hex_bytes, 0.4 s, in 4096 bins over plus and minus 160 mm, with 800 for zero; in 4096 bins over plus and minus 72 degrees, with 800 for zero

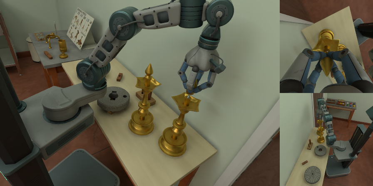R 227 351 518, -1 100 0, -82 -1 58, 13, tips 0 -14 156, 14 0 157, 0 18 156, -17 0 156. Base. Camera 698, 6 61 79, 100 -10 0

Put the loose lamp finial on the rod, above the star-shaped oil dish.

8047EF80C7FB7FC7F6FFF8008008007EE80D7FC8007F3800800800800800800800
